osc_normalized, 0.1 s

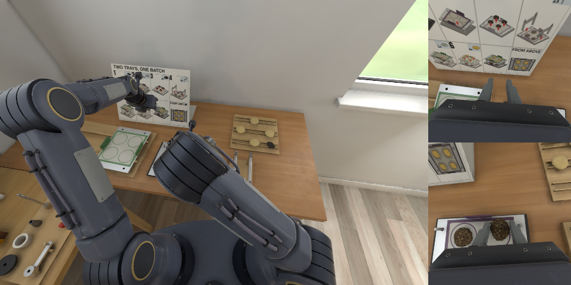R 505 86 63, 51 -10 -85, -18 -98 0, 44. L 655 282 176, 49 -9 -87, -17 -98 0, 28. Base. Camera 47 1 718, 60 -1 -80, -1 -100 0

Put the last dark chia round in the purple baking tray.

[-0.016, 0.020, -0.043, 0.000, 0.000, 0.000, 0.23, 0.000, 0.000, 0.000, 0.000, 0.000, 0.000, 0.48, 0.000, 0.000, 0.000]
